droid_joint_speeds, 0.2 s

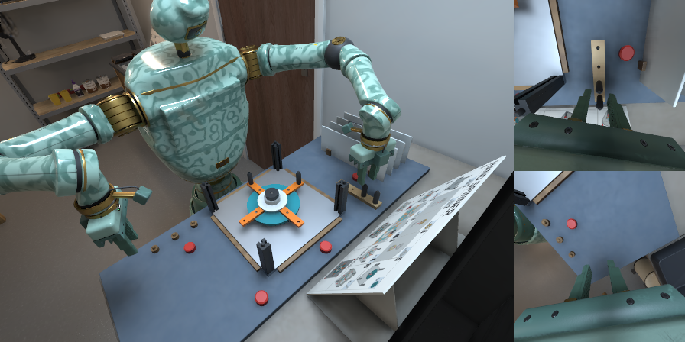R joints 129 76 -108 117 -119 117 -68, 422 -373 999, 0 1 -100, 94 -35 0, 30. L joints 110 32 -110 73 -106 93 -5, 607 230 905, 0 0 -100, 27 96 0, 30. Torso joints 258. Base. Camera 893 -313 1452, -65 40 -65, 62 78 -13

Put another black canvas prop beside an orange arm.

[0.00, 0.00, 0.00, 0.00, 0.00, 0.00, 0.00, 0.73, -0.04, 0.00, 0.00, 0.00, -0.01, -0.04, 0.03, 0.72, 0.000, 0.000, 0.000, 0.00]
